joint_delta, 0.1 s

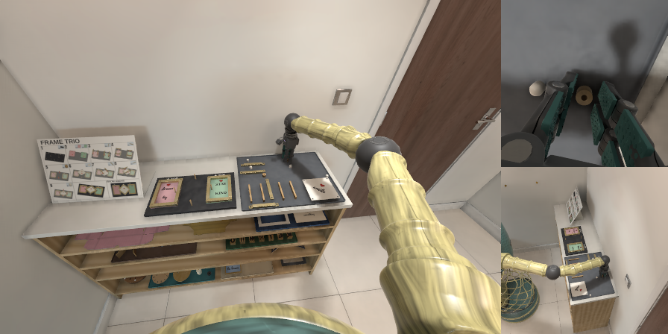R joints 87 31 76 48 99 76 108, 990 -360 33, -1 1 -100, 100 -3 -1, 29. Torso joints 715. Base. Head -9 40. Camera 135 -14 722, 75 -11 -65, -15 -99 0

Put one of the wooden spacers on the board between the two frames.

R496500499499499494499500 B500500500 E500500
